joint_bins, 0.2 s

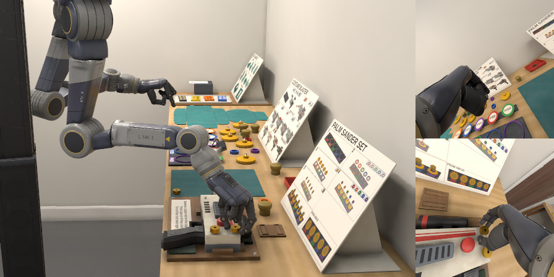R joints 71 -3 -36 93 -9 -55 13, 393 -425 61, -1 1 -100, 70 -71 -1, 27, tips 14 26 124, 24 68 125, 5 68 124, -11 43 56, -22 42 51. L joints 26 -20 16 112 78 -58 -78, 411 275 219, 62 -16 -76, -74 20 -64, 0, tips 21 -44 80, 17 -48 125, 6 -44 74, -10 -40 66, -22 -39 59. Torso joints 796. Base. Camera -36 -1525 614, 30 92 -27, 95 -30 1

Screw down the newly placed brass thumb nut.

132 134 145 124 189 123 31 73 128 127 128 128 128 128 128 128 128 128 127 130 128 127 130 128 128 128 128 128 128 128 0 128 128 128 128 128 128 128 128 128 128 128 128 128 128 128 128 128 128 128
